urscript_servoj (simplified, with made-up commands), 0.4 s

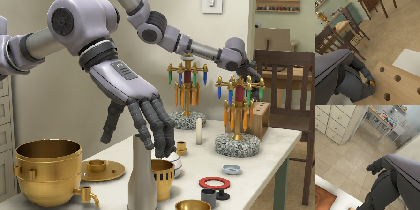R joints 25 25 86 26 -74 -2, 600 -440 270, 0 0 -100, 100 0 0, 96, tips 15 -12 123, 26 105 124, 5 106 125, -16 106 122, -40 102 103. L joints 20 35 45 1 -51 63, 451 707 118, 0 0 -100, -31 -95 0, 0, tips 14 -34 124, 21 -56 126, 5 -43 72, -11 -40 64, -27 -38 58. Torso joints 706. Base. Camera 989 -1107 506, -45 86 -22, 88 47 1
right: servoj([0.4407, 0.4407, 1.4963, 0.4482, -1.2984, -0.0332])
right: rq_move(0)
right: set_thumb([0.015, -0.012, 0.123])
right: set_index([0.026, 0.105, 0.124])
right: set_middle([0.005, 0.106, 0.125])
right: set_ring([-0.016, 0.106, 0.122])
right: set_little([-0.040, 0.102, 0.103])
left: servoj([0.3476, 0.6190, 0.7893, 0.0093, -0.8850, 1.1074])
left: rq_move(254)
left: set_thumb([0.014, -0.034, 0.124])
left: set_index([0.021, -0.056, 0.126])
left: set_middle([0.005, -0.043, 0.072])
left: set_ring([-0.011, -0.040, 0.064])
left: set_little([-0.027, -0.038, 0.058])
set_torso([0.706])
set_base([0.000, 0.000, 0.0000])

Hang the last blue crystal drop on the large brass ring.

left: servoj([0.2602, 0.7033, 1.0553, 0.1070, -1.0818, 1.1111])
left: rq_move(255)
left: set_thumb([0.017, -0.049, 0.120])
left: set_index([0.020, -0.042, 0.119])
left: set_middle([0.005, -0.043, 0.068])
left: set_ring([-0.011, -0.040, 0.060])
left: set_little([-0.027, -0.038, 0.054])
